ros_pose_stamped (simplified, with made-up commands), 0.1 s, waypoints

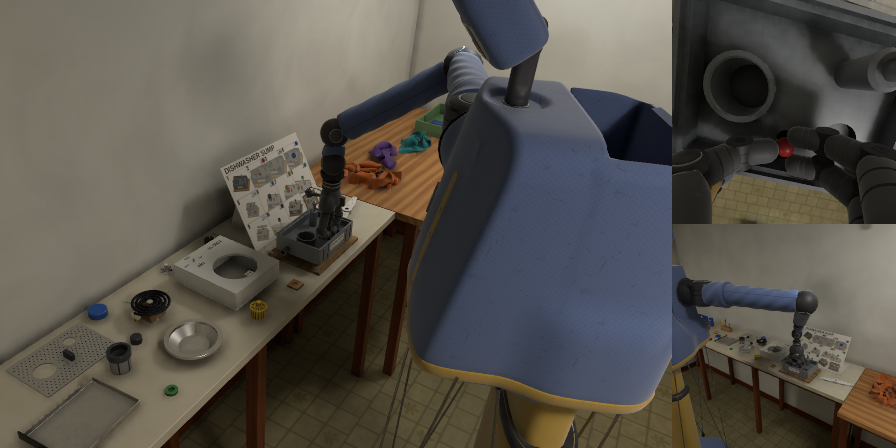R 405 -709 74, 0 -1 -100, -23 -97 1, 7, tips 0 -17 159, 15 12 160, -15 12 160. Base. Camera 266 954 1108, 6 -86 -51, -99 -11 8
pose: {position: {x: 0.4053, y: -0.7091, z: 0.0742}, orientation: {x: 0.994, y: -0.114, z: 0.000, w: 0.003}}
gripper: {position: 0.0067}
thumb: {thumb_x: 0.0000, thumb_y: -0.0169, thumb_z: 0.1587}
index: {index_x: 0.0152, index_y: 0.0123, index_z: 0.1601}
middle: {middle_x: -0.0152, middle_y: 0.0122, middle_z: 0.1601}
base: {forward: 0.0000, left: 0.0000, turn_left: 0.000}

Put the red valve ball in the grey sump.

pose: {position: {x: 0.4054, y: -0.7093, z: 0.0646}, orientation: {x: 0.994, y: -0.114, z: 0.002, w: 0.003}}
gripper: {position: 0.0000}
thumb: {thumb_x: 0.0000, thumb_y: -0.0139, thumb_z: 0.1577}
index: {index_x: 0.0152, index_y: 0.0093, index_z: 0.1581}
middle: {middle_x: -0.0152, middle_y: 0.0095, middle_z: 0.1584}
base: {forward: 0.0001, left: 0.0001, turn_left: 0.000}
